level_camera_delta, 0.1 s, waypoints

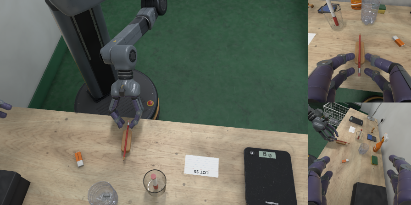R -523 646 341, 73 65 -22, 0 -32 -95, 151, tips 22 -87 176, 22 87 176, -22 87 176, -22 -87 176. L -173 914 496, -5 72 -69, -100 0 6, 24, tips 22 21 176, 22 -22 176, -22 -22 176, -22 22 176. Camera 981, -6 84 54, 100 7 0

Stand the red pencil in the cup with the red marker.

R500500500 L500510493500500500485t500492500i500509500m500509500r500492500
